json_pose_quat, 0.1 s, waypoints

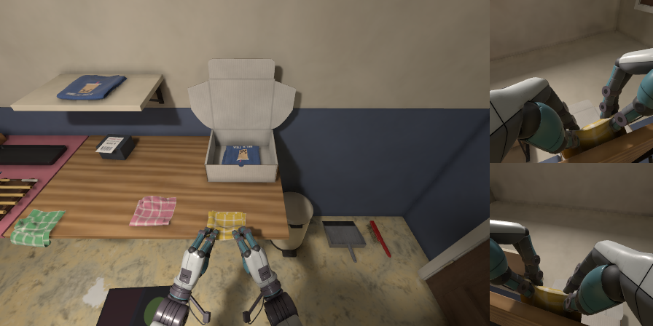R 542 22 808, 86 49 -14, 14 3 99, 0, tips 20 50 155, 30 69 156, 5 69 156. L 543 110 809, 92 -37 -15, -15 4 -99, 0, tips 21 -50 154, 29 -68 156, 6 -66 155. Base. Head 0 43. Camera 165 0 1504, 73 0 -68, 0 -100 0
{"right": {"position": [0.542, 0.022, 0.808], "rotation": [0.317, 0.395, 0.643, 0.575], "gripper": 0.000, "thumb": [0.020, 0.050, 0.155], "index": [0.030, 0.069, 0.156], "middle": [0.005, 0.069, 0.156]}, "left": {"position": [0.543, 0.110, 0.809], "rotation": [0.357, -0.430, 0.624, -0.546], "gripper": 0.000, "thumb": [0.021, -0.050, 0.154], "index": [0.029, -0.068, 0.156], "middle": [0.006, -0.066, 0.155]}, "base": [0.000, 0.000, 0.000], "head": [-0.001, 0.752]}

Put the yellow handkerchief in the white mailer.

{"right": {"position": [0.565, 0.021, 0.853], "rotation": [0.243, 0.457, 0.675, 0.526], "thumb": [0.023, 0.071, 0.148], "index": [0.029, 0.057, 0.151], "middle": [0.007, 0.062, 0.153]}, "left": {"position": [0.567, 0.111, 0.855], "rotation": [0.287, -0.491, 0.659, -0.493], "thumb": [0.023, -0.070, 0.147], "index": [0.029, -0.055, 0.152], "middle": [0.007, -0.060, 0.152]}, "head": [-0.003, 0.752]}
